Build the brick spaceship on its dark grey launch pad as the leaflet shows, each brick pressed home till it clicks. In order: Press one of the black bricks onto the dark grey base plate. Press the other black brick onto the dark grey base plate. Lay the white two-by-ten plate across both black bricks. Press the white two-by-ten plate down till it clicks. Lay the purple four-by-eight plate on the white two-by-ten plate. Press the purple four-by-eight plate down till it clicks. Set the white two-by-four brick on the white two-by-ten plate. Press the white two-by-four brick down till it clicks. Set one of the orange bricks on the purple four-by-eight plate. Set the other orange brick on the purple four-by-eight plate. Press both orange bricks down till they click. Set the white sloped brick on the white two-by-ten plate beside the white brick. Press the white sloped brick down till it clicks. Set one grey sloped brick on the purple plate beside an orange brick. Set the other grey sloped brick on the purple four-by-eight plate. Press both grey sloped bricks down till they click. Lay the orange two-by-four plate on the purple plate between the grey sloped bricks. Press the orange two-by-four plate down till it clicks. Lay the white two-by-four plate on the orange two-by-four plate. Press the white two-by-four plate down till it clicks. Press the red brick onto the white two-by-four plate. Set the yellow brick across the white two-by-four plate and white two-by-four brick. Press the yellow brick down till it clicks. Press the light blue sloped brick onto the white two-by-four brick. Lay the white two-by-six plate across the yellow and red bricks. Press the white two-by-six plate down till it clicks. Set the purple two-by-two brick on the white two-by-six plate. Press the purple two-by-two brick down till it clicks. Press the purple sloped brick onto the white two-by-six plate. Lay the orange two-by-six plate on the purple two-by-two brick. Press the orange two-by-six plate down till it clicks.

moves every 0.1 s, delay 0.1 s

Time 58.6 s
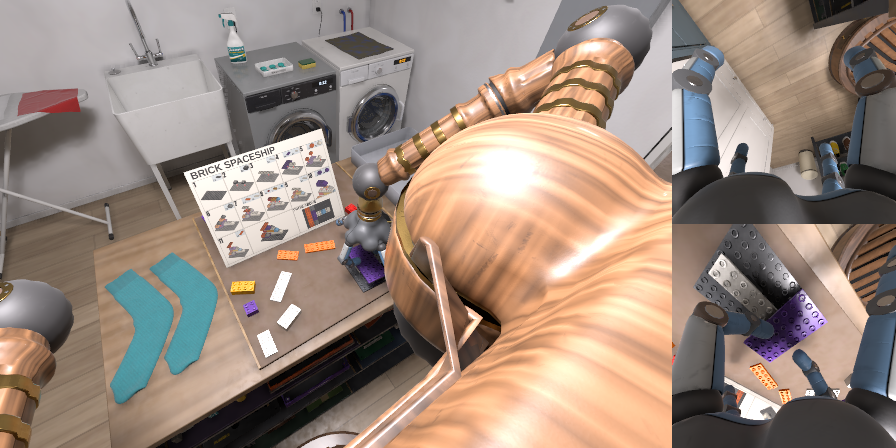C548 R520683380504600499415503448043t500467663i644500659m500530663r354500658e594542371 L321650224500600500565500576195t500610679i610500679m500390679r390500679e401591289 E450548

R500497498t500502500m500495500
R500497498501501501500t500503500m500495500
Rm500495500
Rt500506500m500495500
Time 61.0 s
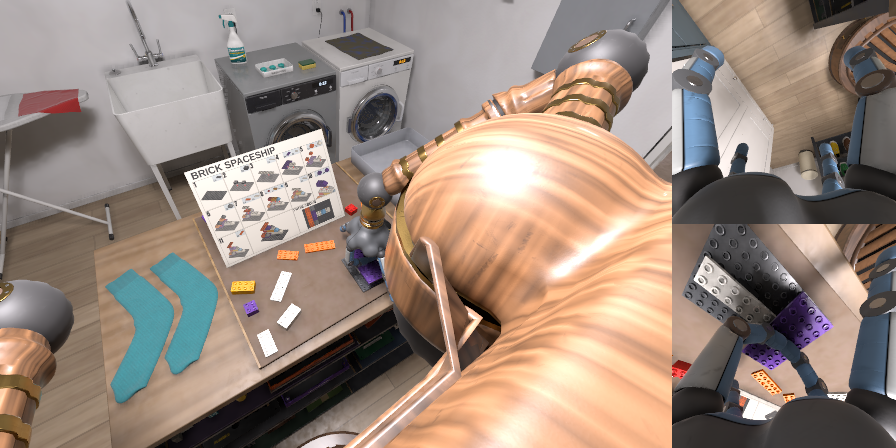C548 R520689382500600501412500452000t500491660i638500665m501505660r366500667e597549371 L321650224500600500565500576195t500610679i610500679m500390679r390500679e401591290 E450548

Ri494500504r508500505e497509504
R501511499i492500506r508500505
Ri492500505r508500505
Ri493500504r509500505
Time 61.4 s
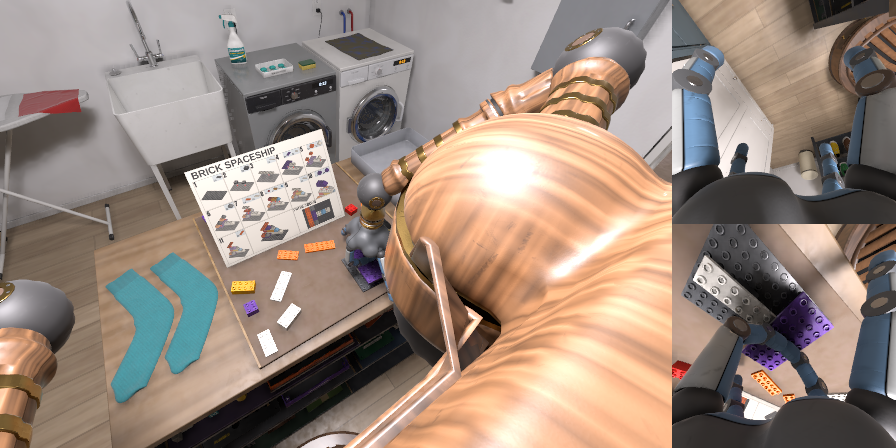C548 R520690382500600501412501452000t500492659i630500670m501505659r376500673e596549372 L321650224500600500565500576195t500610679i610500679m500390679r390500679e401591290 E450548

R500509499i497500502
R500501499i495500502
R500493498t500511493i495500503m499482487r502500501
R497487496500502500500t500504495i502500499m499491491r494500497
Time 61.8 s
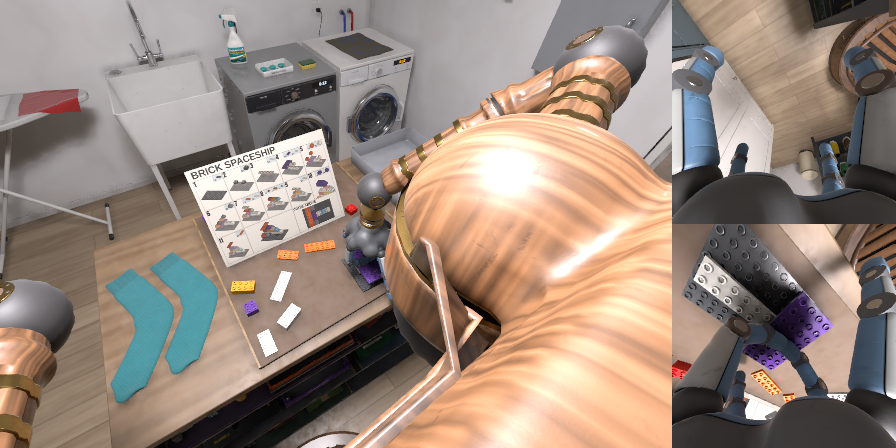C548 R520688381500600500412500452000t500492661i623500674m501505661r382500676e596547370 L321650224500600500565500576195t500610679i610500679m500390679r390500679e401591289 E450548

R490483491500505500500t500489500i515500490m499510499r483500490
R479486482500512500500t500481502i515500490m500519500r478500486
R467491473500519500500t500483503i513500491m500521503r479500485
R460497469500523500500t500488502i512500490m500518504
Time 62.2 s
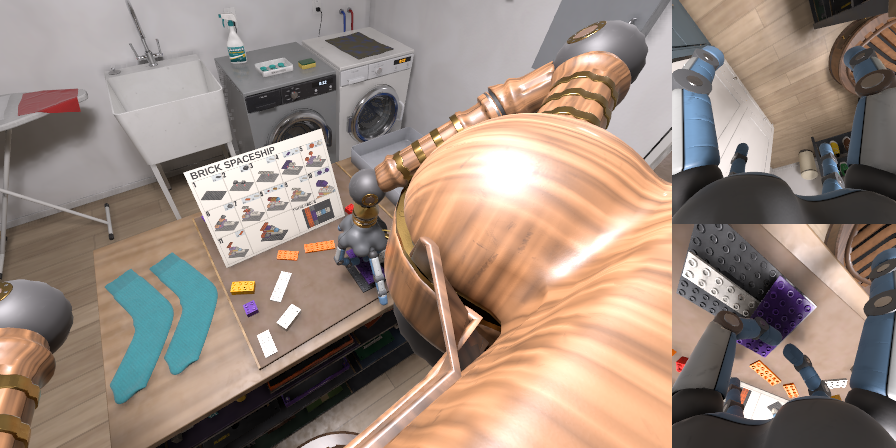C548 R511683374500600500405500469025t500475663i638500664m500520660r360500663e594549373 L321650224500600500565500576195t500610679i610500679m500390679r390500679e400591289 E450548

R457501468500524500500t500495500
R457503467500525500500i505500496r498500498e472540522
R457504467500525501500i505500496e467542521 Le501502500
R457504467500525501500
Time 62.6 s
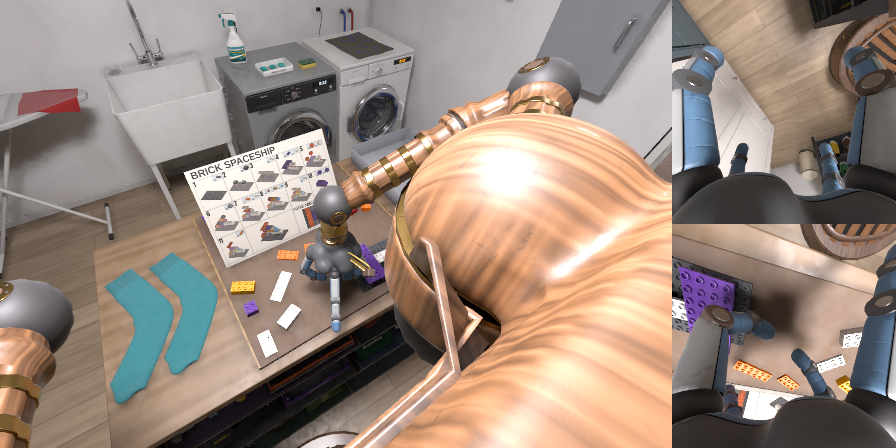C548 R492684360500600500400500506040t500470663i645500659m500530663r355500658e582567381 L322650224500600500565500576195t500610679i610500679m500390679r390500679e401591289 E450548

R458505466500524500500i501500499
R458505466500524500500i501500499
R460505469500523500500
R467504475500519501500e463533506
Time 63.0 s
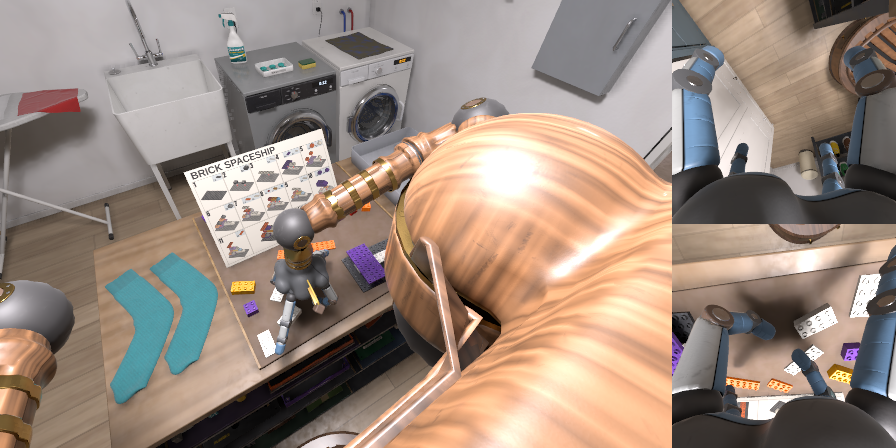C548 R474686346501600500409501542040t500470663i645500659m500530663r354500658e565588387 L322650224500600500565500576195t500610679i610500679m500390679r390500679e401591289 E450548

R477503481500513501500e473523503
R489500490500507501500
hold
R501499499
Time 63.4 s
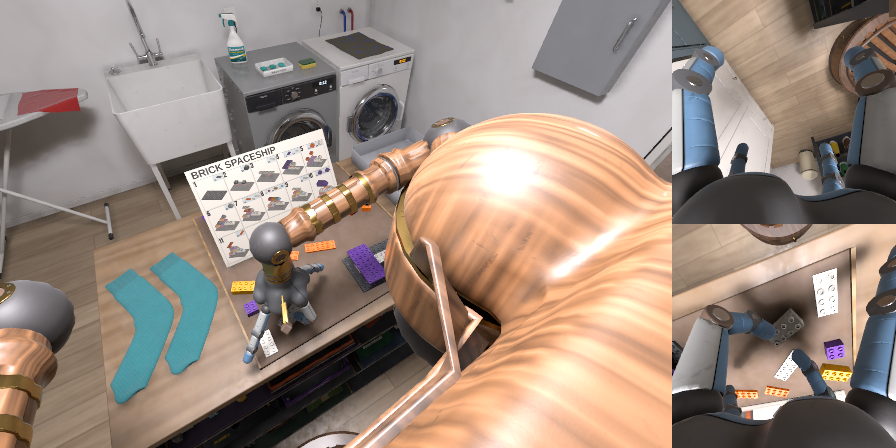C548 R468687342500600500416500554040t500470663i645500659m500530663r354500658e558594388 L322650224500600500565500576195t500610679i610500679m500390679r390500679e401591289 E450548

hold
R500501499
R500508499
R500514499
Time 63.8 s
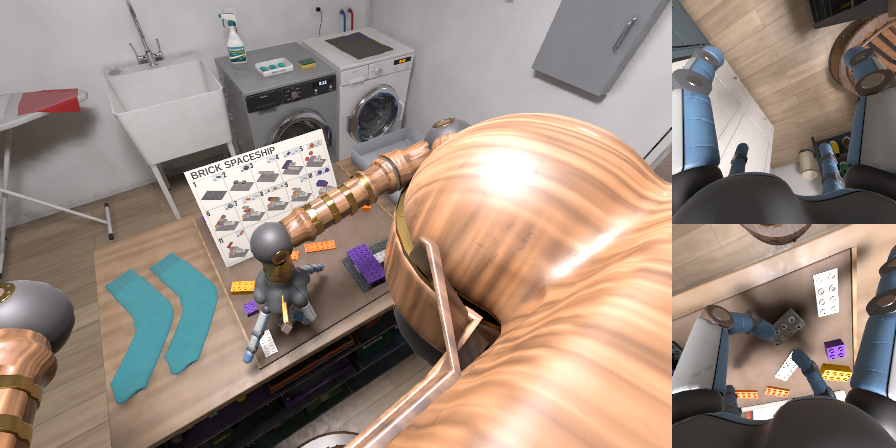C548 R468689342500600500416500554040t500470663i645500659m500530663r354500658e558595388 L322650224500600500565500576195t500610679i610500679m500390679r390500679e401591289 E450548

R500516498
R500515498
R500509499
hold
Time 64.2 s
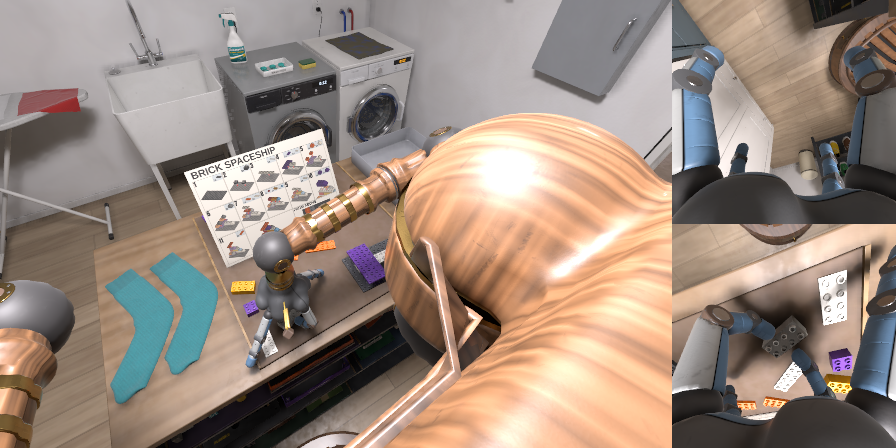C548 R467695342500600500416500554040t500470663i645500659m500530663r354500658e558598386 L322650224500600500565500576195t500610679i610500679m500390679r390500679e401591289 E450548

hold
Rt500503500m500497500
Rt500508500m500491500
Rt500512500m500488500
Rt500501499i501500499m500497498
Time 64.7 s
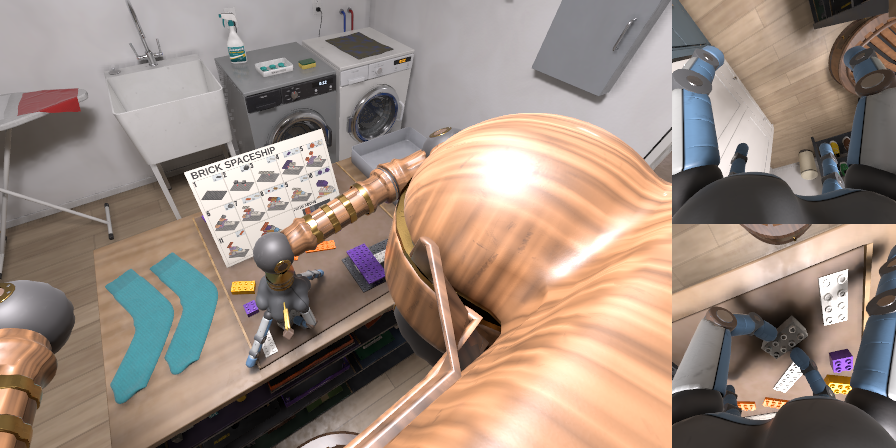C548 R467695342500600500416500554026t500477663i645500659m500523664r354500658e558599386 L322650224500600500565500576195t500610679i610500679m500390679r390500679e401591289 E450548

Rt500503498i499500501m500495496r504500504
Rt500502497i498500502r506500505
Rt500504498i498500502m500494497
Rt500505498i497500502m500493497
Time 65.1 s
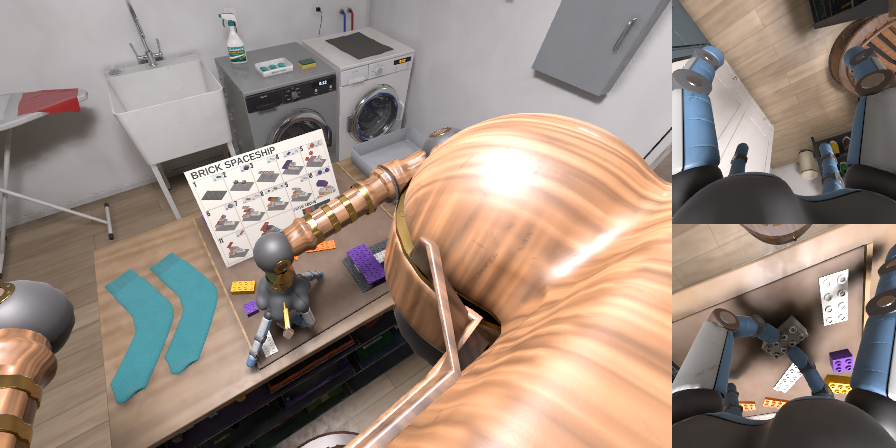C548 R467695342500600500416500554025t500477662i643500661m500522662r360500662e558598386 L322650224500600500565500576195t500610679i610500679m500390679r390500679e401591289 E450548

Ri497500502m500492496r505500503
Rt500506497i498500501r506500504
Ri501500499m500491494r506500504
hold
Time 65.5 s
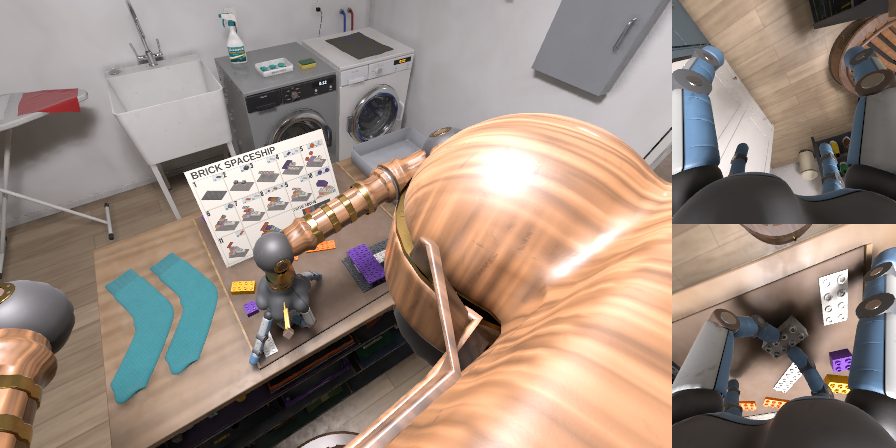C548 R467695342500600500416500554025t500478663i634500667m500522663r366500667e558598387 L322650224500600500565500576195t500610679i610500679m500390679r390500679e401591289 E450548

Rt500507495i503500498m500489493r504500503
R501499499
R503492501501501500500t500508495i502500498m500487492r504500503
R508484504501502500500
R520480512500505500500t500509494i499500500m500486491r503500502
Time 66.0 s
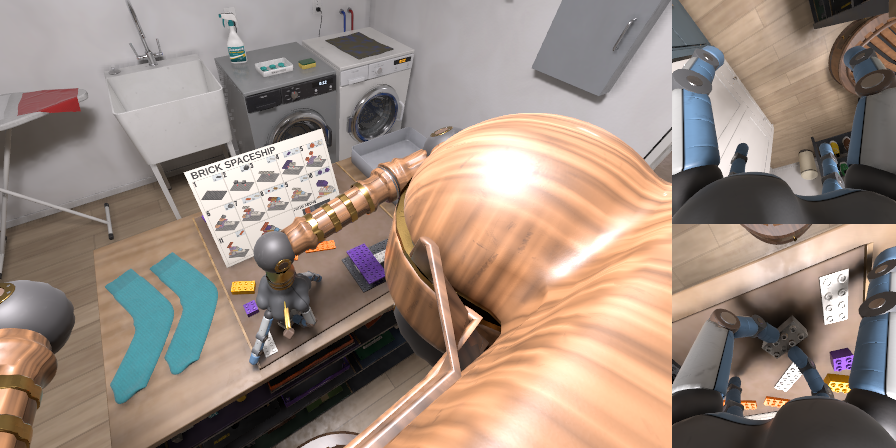C548 R469693342500600500416500554025t500478663i636500666m500522663r370500670e560596386 L322650224500600500565500576195t500610679i610500679m500390679r390500679e401591289 E450548

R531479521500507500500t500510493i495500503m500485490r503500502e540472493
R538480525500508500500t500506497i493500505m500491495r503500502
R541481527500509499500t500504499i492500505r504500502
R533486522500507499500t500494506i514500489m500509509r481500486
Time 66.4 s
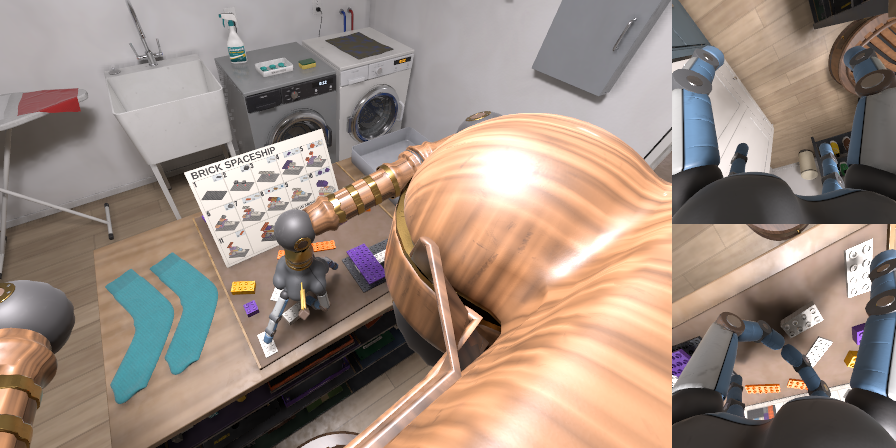C548 R482684352500600500423499563000t500488657i630500669m500507653r374500672e581584380 L322650224500600500565500576195t500610679i610500679m500390679r390500679e401591289 E450548

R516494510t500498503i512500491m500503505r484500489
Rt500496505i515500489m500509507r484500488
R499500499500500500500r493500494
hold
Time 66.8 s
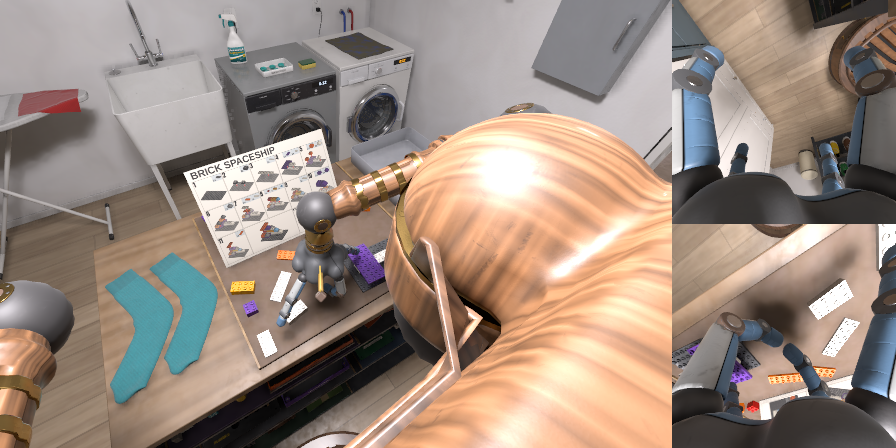C548 R489682357500600500425500567010t500485662i644500660m500514661r357500660e586581378 L321650224500600500565500576195t500610679i610500679m500390679r390500679e401591289 E450548

hold
R492502492500501500500t500498500m500502501
R481505485500503500500t500493500m500507501
R470509480500504500500t500488500m500512501
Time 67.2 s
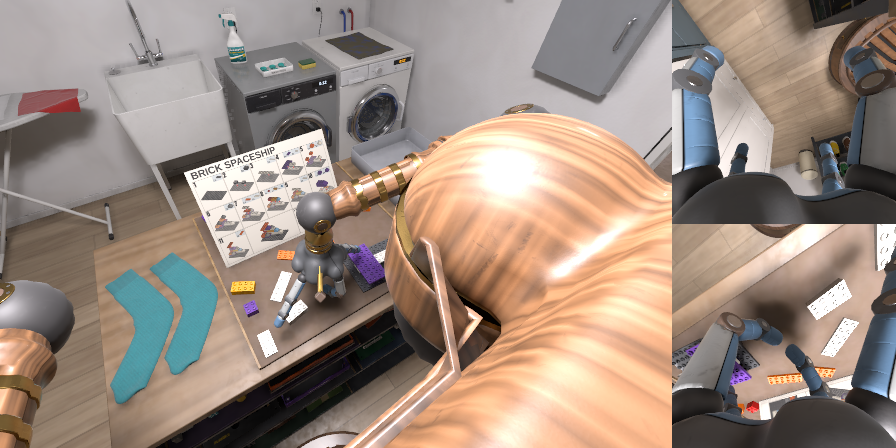C548 R486683355500600500426500568015t500483663i646500658m500518663r354500657e582585380 L322650224500600500565500576195t500610679i610500679m500390679r390500679e400591289 E450548

R464511477501505500500t500489500m500511500
R469509478501504500500
R479506483500503500500e469516507
R490502491
